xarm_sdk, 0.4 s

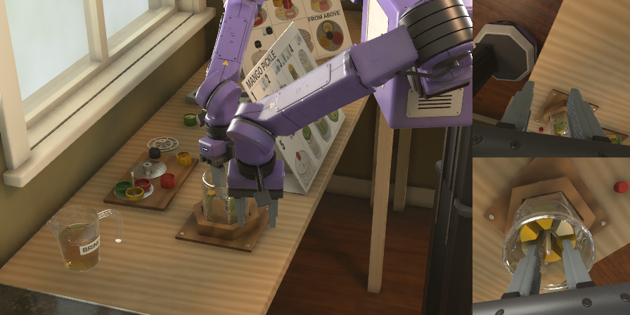R 446 112 98, -7 8 -99, -79 -62 0, 32. L 400 334 167, -2 -21 -98, 99 -12 1, 46. Base. Camera 466 1516 944, -2 -88 -48, -100 4 -3
right.set_servo_cartesian([446.1, 112.0, 98.1, 179.9, 6.0, -52.0])
right.set_gripper_position(286)
left.set_servo_cartesian([400.1, 334.1, 167.0, 179.7, 12.3, 83.1])
left.set_gripper_position(414)
base.move(0.0, 0.0, 0.0)

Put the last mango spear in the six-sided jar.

right.set_servo_cartesian([452.5, 102.8, 120.6, 179.8, 6.0, -52.0])
left.set_servo_cartesian([400.1, 334.0, 167.1, 179.7, 12.3, 83.1])
base.move(0.2, 0.0, 0.0)
